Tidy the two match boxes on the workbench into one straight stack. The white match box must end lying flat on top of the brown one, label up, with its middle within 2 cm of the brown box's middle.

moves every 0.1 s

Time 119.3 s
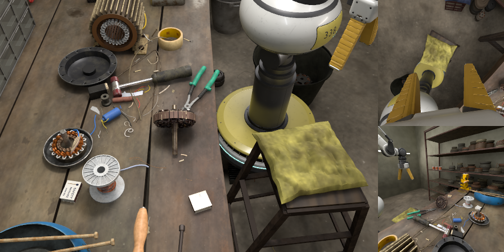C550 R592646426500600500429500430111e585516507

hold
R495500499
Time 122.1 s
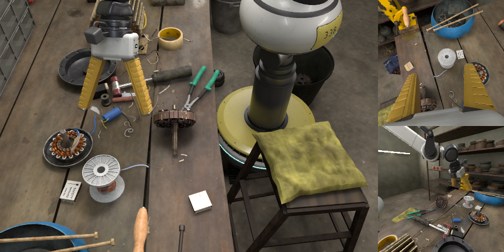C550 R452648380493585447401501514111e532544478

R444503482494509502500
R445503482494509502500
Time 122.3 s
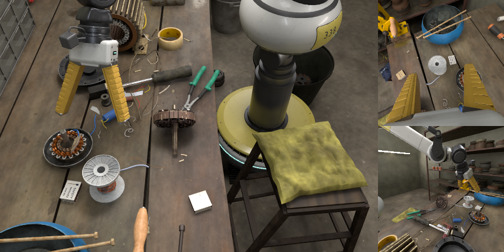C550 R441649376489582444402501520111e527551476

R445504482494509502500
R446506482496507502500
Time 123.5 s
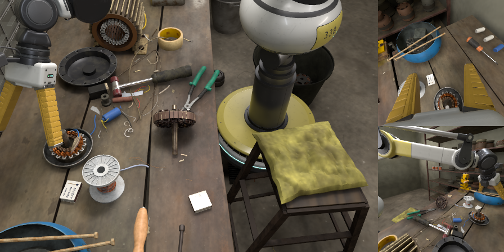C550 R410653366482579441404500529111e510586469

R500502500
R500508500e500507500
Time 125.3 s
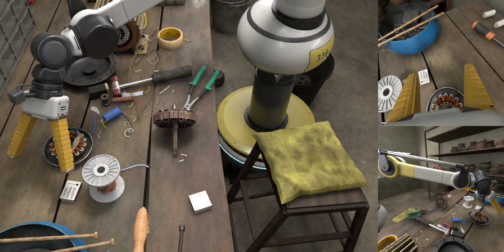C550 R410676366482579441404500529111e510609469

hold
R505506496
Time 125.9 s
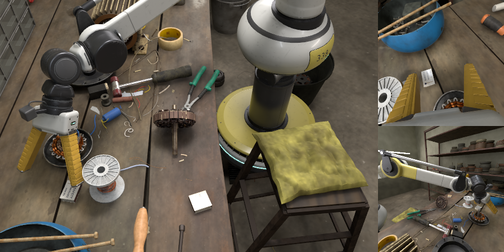C550 R415684361482579442404500529111e512610466

R507518494
R503513498
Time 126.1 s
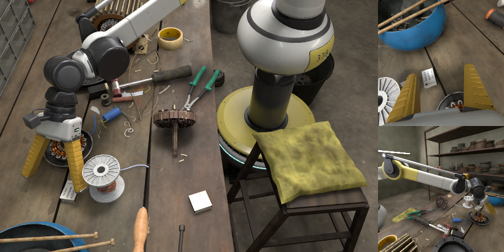C550 R416688360482580442404500529111e512613465

R502509499
R500504499
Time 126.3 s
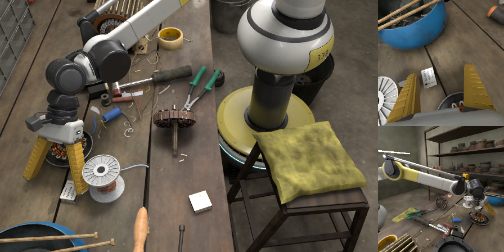C550 R416690360483580442404500529111e512614465

R500502500
hold
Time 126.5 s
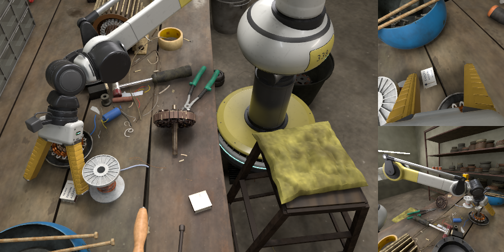C550 R416690360483580442404500529111e512614465

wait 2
R500500500500500500460
R500500500500500500460
R500500500500500500460
hold
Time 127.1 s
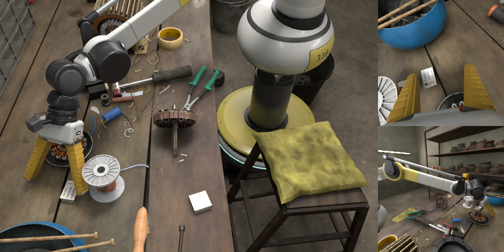C550 R416690360483580442404500529111e512614465

hold
R500500500500500500460
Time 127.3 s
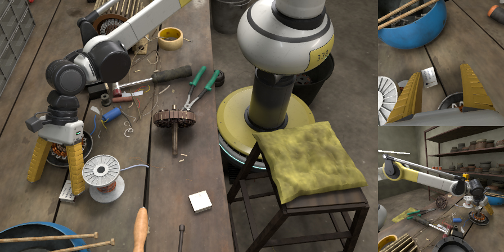C550 R417690360483580442404500529083e512614465

R500501500500500501460
R500500500500500500461
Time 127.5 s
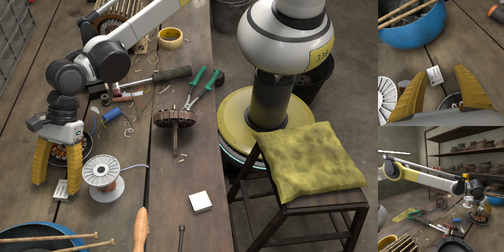C550 R416690360482580442404500529071e512614465

R500500499500500500500
hold
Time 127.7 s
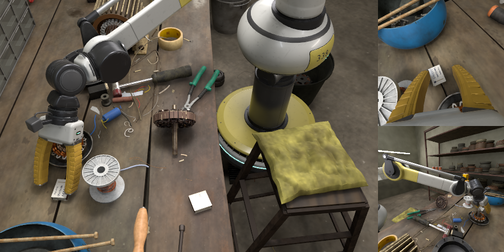C550 R416690360482580442404500529048e512614465

R500500500
hold
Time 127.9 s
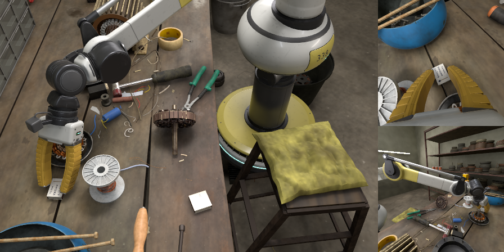C550 R416690360482580442404500529035e512614465

hold
R500500500500500500497
R500500500500500500497
hold
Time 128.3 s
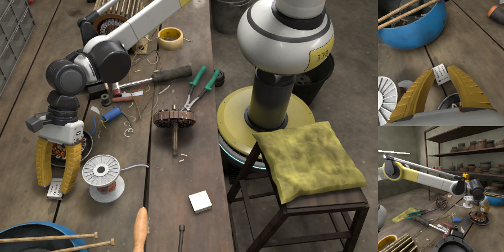C550 R416690360482580442404500529035e512614465

hold
hold
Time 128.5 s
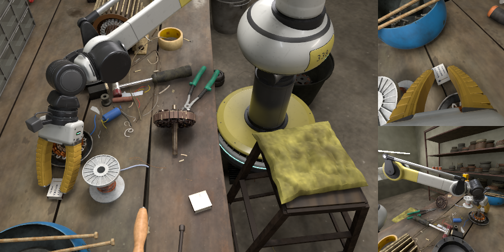C550 R416690360482580442404500529035e512614465

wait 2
R500496500
R500491501
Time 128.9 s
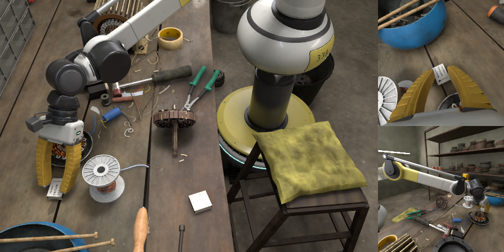C550 R416689360482580442404500529035e512613465

R501487501
R500488501
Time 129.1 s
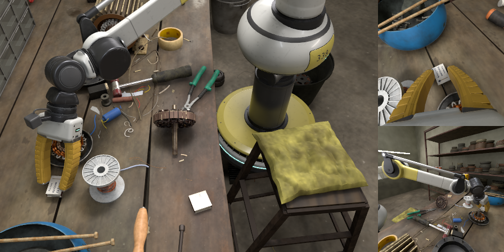C550 R417687360482580442404500529035e513611465

R500492501
R500496501
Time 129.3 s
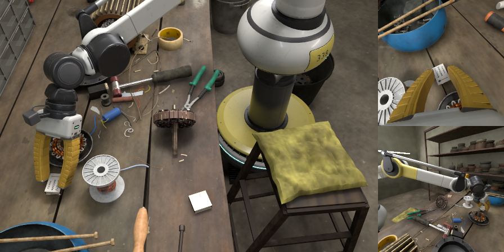C550 R417685360482580442404500529035e513610465

hold
hold
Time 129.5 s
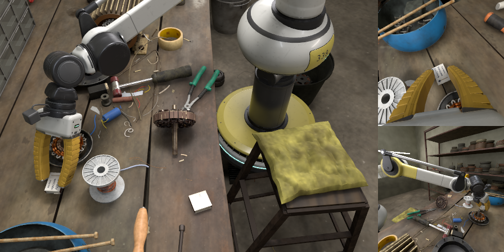C550 R417684361482580442404500529035e513610465

hold
R500492500
R501482501500502500500
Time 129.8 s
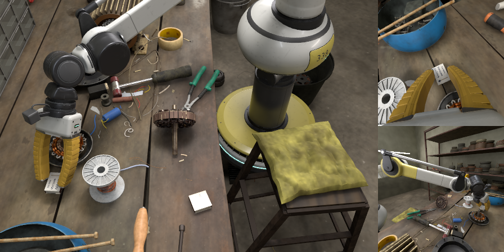C550 R417683360482580442404500529035e513609466

R504467503500506500500
R509456503500511500500
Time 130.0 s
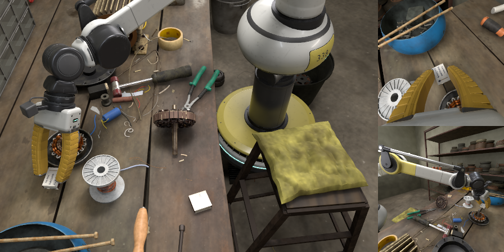C550 R417677361480580443406500533035e514603466

R522454502500514500500
R535462499500516500500
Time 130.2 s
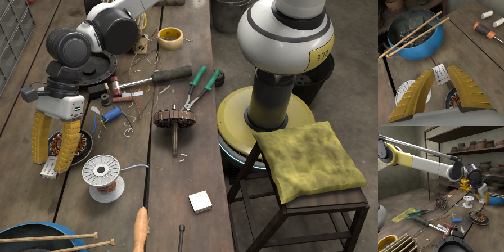C550 R421667362475580445409500542035e519592467

R547476496500518500500
R551489493501519500500
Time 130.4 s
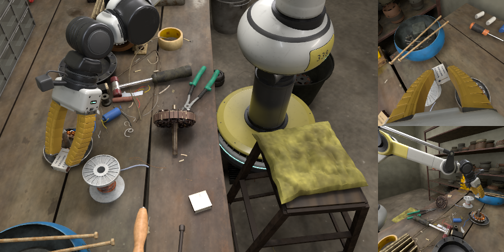C550 R431662361468580449415501553035e528580468

R552497492501519500500
R551500492501519500500
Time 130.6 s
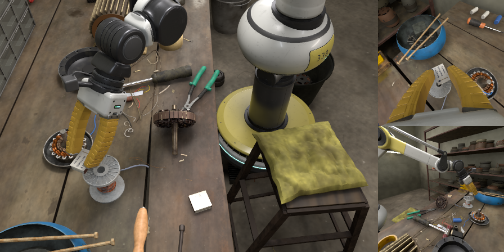C550 R441661360461580454424500565035e535573467

R551500492500519500500
R550500492500519500500
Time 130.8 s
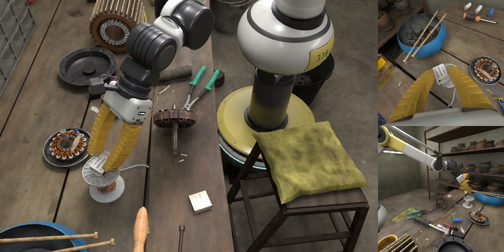C550 R452661358455579459433500574035e542569466

R550500493501519499500
R550501493501520499500
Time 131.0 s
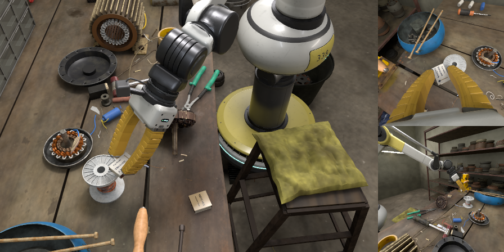C550 R463660357450579466444500583035e548567464

R553501492501520499500
R553501492500519500500
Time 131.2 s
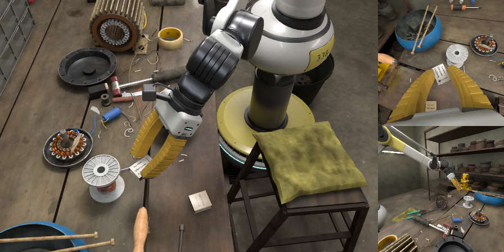C550 R474661356446580474456500590035e554566462

R554503492500519500500
R552508492501518499500
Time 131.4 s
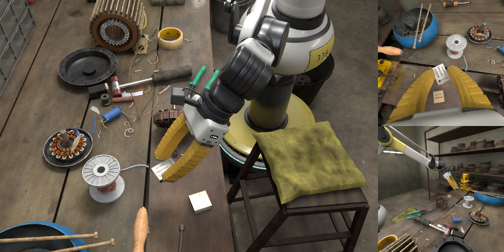C550 R485661354442579481469500595035e559566459

R546519493501516499500
R538530494500514499500
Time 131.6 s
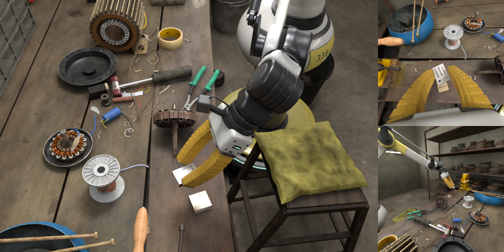C550 R495664353441580488481500598035e563569455

R523533497500511499500
R510528499501507499500
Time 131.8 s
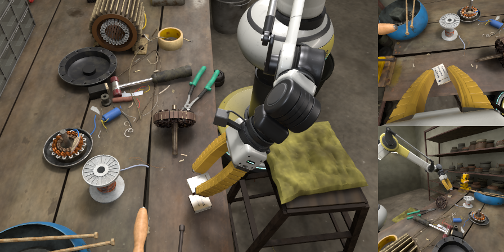C550 R501671352440580493489501599035e565573451

R503517500
R501508499500501500500
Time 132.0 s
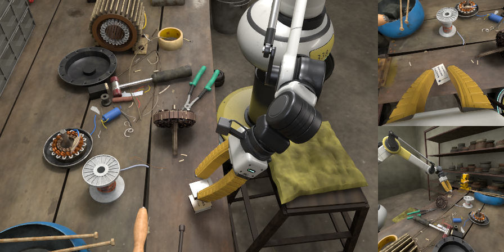C550 R502676352440580495492500600035e565576449

hold
hold
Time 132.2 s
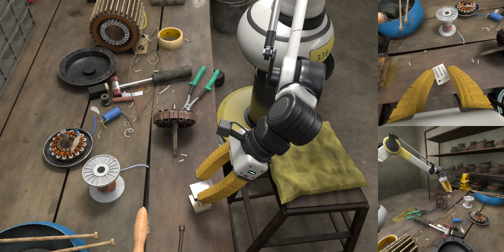C550 R502676352439579495492500600035e565576449

hold
R499505501
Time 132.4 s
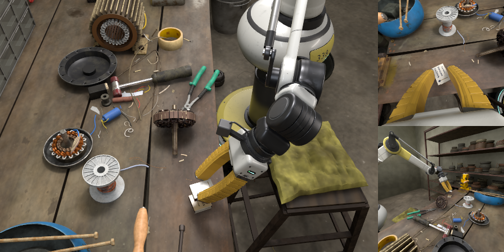C550 R502676352440580495492500600035e565576449

R499510501
R499517500
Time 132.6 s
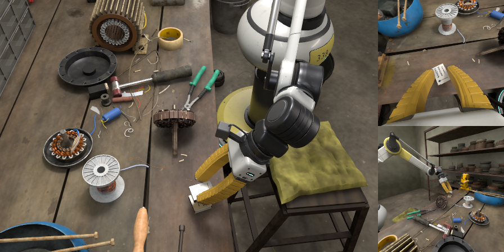C550 R502679352440580495492500600035e565577448

R499521500
R499519500
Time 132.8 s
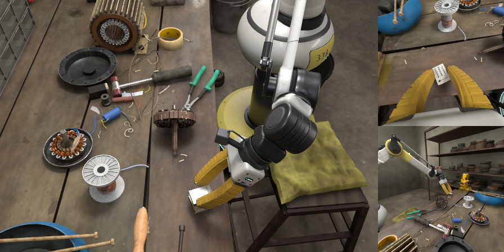C550 R501684352440580495492500600035e564579447

R500515500
R500508500
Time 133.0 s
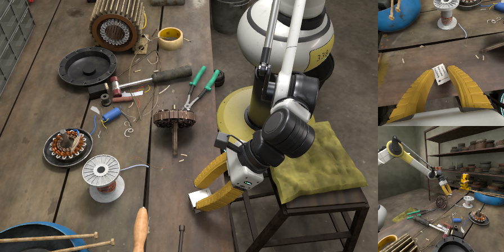C550 R501686352440579495492500600035e564581446

R500504500
R500501500
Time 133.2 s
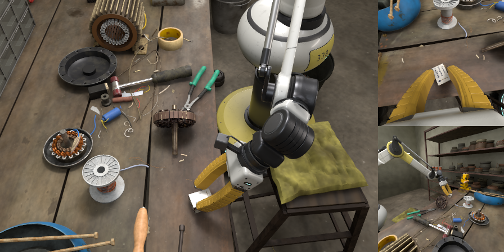C550 R501687352440580495492500600035e564582445

hold
hold
R500501500500500499516
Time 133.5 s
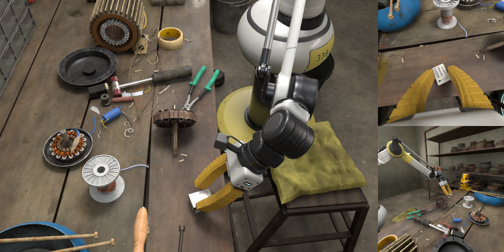C550 R501687352440580495492500600035e564582445

hold
hold
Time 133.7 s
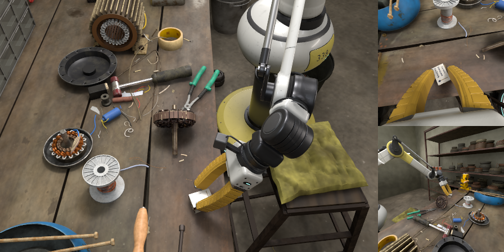C550 R501687352440580495492501600038e564581445

hold
hold
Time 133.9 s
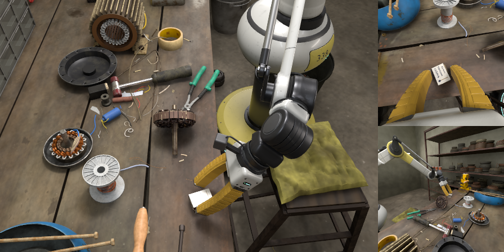C550 R501687352440580495492500600051e564582445

hold
R502495500
R504488500
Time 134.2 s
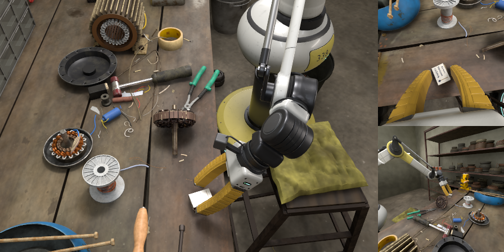C550 R502686352440580495492500600051e564581446

R509476501
R515462501
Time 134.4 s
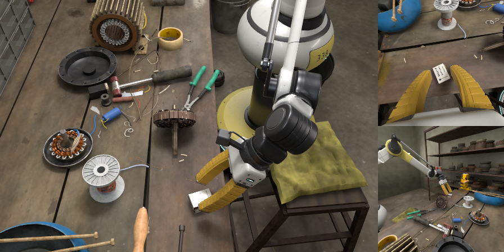C550 R503682352440580495492500600051e565578447

R522453502500500501540
R526450502500500501540
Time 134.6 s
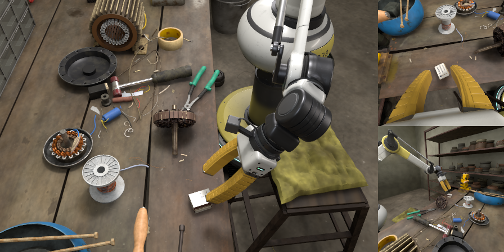C550 R508672353440580495492500600051e568573451

R523459501500500500540
R516472500500500500540
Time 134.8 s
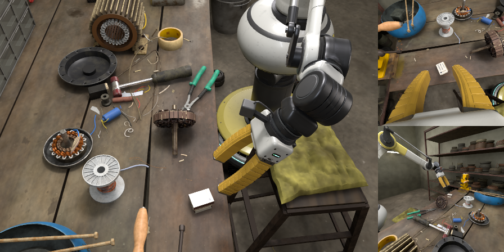C550 R513663353440580495492500600071e571568454

R509485500500500500540
R503495500
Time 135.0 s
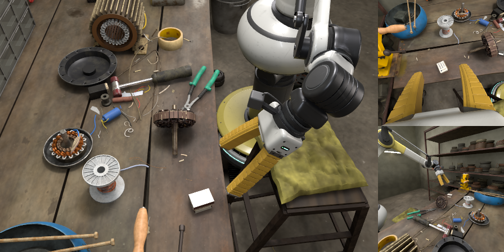C550 R515659353440580495492500600091e572566456

hold
hold
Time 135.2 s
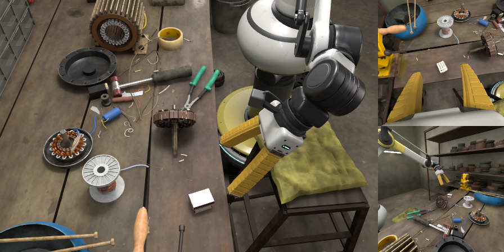C550 R515659353440580495492500600106e572566456

hold
R500500500
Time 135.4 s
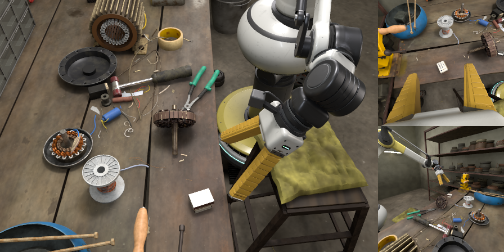C550 R515659353440580495492500600111e572566456

hold
hold
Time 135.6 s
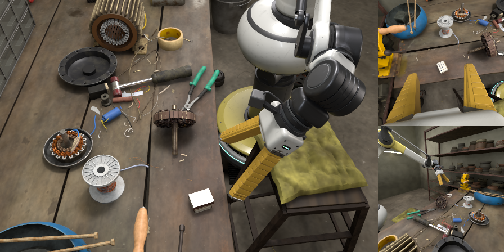C550 R515659353440580495492500600111e572566456

hold
hold
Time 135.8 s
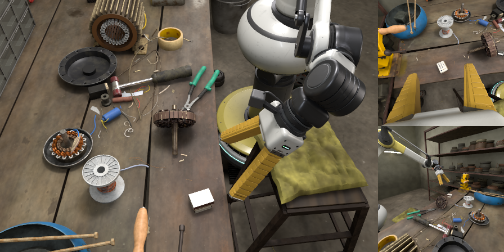C550 R515659353440580495492500600111e572566456

hold
hold
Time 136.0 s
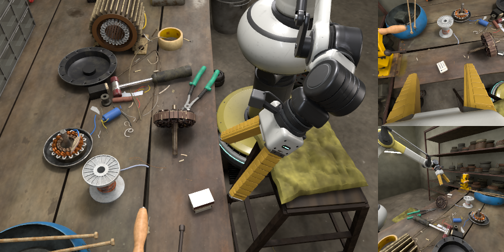C550 R515659353440580495492500600111e572566456

done
